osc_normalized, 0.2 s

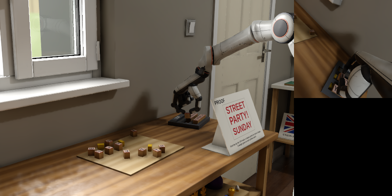R 670 -330 803, -15 3 -99, 99 -2 -15, 7, tips 25 46 155, 26 86 156, 9 64 89, -15 61 80, -31 59 72. Base. Camera 179 1162 1218, 42 -88 -21, -90 -43 1

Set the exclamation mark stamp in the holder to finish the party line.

[0.005, -0.001, -0.004, 0.000, 0.000, 0.000, 1.00, 0.000, 0.000, 0.000, 0.000, 0.000, 0.000, 0.000, 0.000, 0.000, 0.000, 0.000, 0.000, 0.000, 0.000, 0.000, 0.000, 0.000, 0.000]
